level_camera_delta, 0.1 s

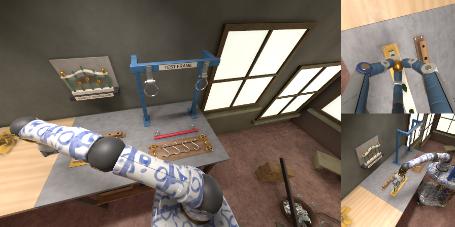R -557 556 287, -28 94 18, 52 -1 85, 16, tips 0 -17 145, 14 8 146, -13 7 146. Base. Camera 727, 1 71 70, 100 -2 0

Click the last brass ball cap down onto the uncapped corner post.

R500496500500500500485t500512495i484491491m518490490 B500500500
